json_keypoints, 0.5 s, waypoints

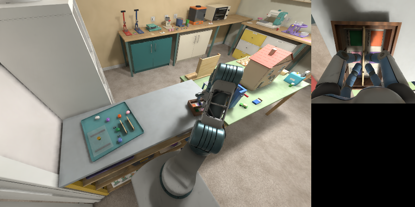R 405 -485 841, 0 0 -100, 56 -83 0, 23, tips 0 -20 157, 21 0 157, 0 21 157, -20 0 157. Base. Head -25 49. Camera 11 130 1564, 60 -28 -75, -43 -91 0
{"arm": {"points": [405.3, -485.5, 961.4, 393.2, -467.7, 841.4, 417.2, -502.9, 841.3], "thumb": [0.0, -20.3, 156.7], "index": [21.0, 0.0, 157.1], "middle": [0.0, 21.4, 156.7], "ring": [-19.9, 0.0, 157.2]}, "base": [0.0, 0.0, 0.000], "head": [-0.439, 0.849]}

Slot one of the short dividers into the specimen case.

{"arm": {"points": [405.4, -485.7, 983.4, 393.0, -467.5, 863.4, 417.5, -503.5, 863.4], "thumb": [0.0, -21.1, 157.4], "index": [21.9, 0.0, 157.2], "middle": [0.0, 21.7, 157.3], "ring": [-21.1, 0.0, 157.3]}}
